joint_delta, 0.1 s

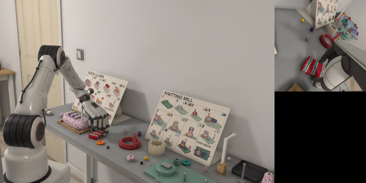R joints -17 46 83 -61 86 105, 667 43 845, -1 0 -100, -11 -99 1, 33, tips 21 28 177, 22 102 179, 9 62 105, -14 57 94, -30 55 85. Torso joints 520. Base. Camera -669 -732 1552, 89 36 -29, 39 -92 3

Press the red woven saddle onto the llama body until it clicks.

R500500500500500500484t501519496i502480495m500500495r500500496l501500496
